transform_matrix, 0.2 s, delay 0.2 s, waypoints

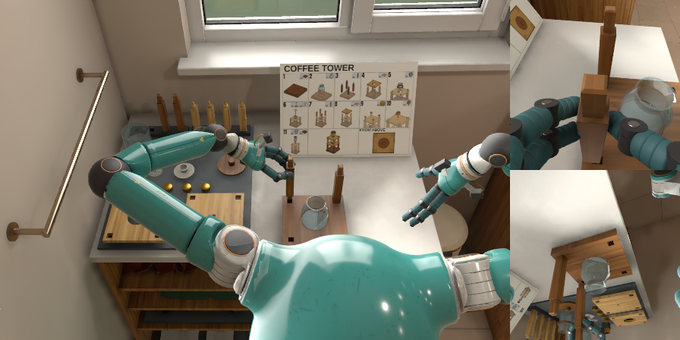R 328 -171 1037, 14 53 -84, -97 24 -1, 126, tips 0 -75 146, 12 74 147, -12 74 147. L 461 145 956, 12 -81 -58, -99 -14 -1, 15, tips 0 15 145, 12 -17 146, -12 -17 146. Base. Camera -471 95 1971, 67 10 -74, 11 -99 -4
right matrix: -0.201 -0.970 0.139 0.328 -0.813 0.245 0.528 -0.171 -0.546 -0.007 -0.838 1.037; gripper: 0.126; thumb: 0.000 -0.075 0.146; index: 0.012 0.074 0.147; middle: -0.012 0.074 0.147
left matrix: 0.073 -0.990 0.122 0.461 -0.575 -0.141 -0.806 0.145 0.815 -0.011 -0.580 0.956; gripper: 0.015; thumb: 0.000 0.015 0.145; index: 0.012 -0.017 0.146; middle: -0.012 -0.017 0.146
base: 0.000 0.000 0.000

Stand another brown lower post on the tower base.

right matrix: -0.203 -0.969 0.141 0.327 -0.812 0.247 0.529 -0.171 -0.548 -0.007 -0.837 1.037
left matrix: 0.077 -0.989 0.123 0.452 -0.576 -0.145 -0.804 0.143 0.814 -0.009 -0.581 0.948; gripper: 0.001; thumb: 0.000 -0.016 0.127; index: 0.012 0.009 0.135; middle: -0.012 0.008 0.135
